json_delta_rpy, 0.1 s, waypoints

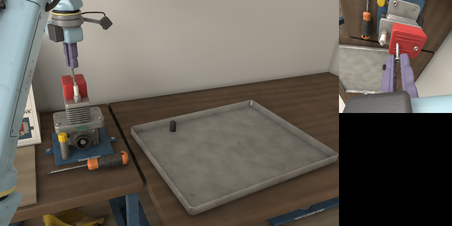R 553 -194 246, 0 0 -100, 90 43 0, 7. Base. Camera -201 -146 507, 81 -33 -48, -36 -93 3

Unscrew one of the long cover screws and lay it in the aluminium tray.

{"arm": {"position": {"x": -23.7, "y": -33.7, "z": 20.0}, "rotation": {"roll": -1.5, "pitch": -0.5, "yaw": -6.6}, "grip": 0.00}, "base": {"forward": 0.0, "left": -0.5, "turn_left": 0.0}}
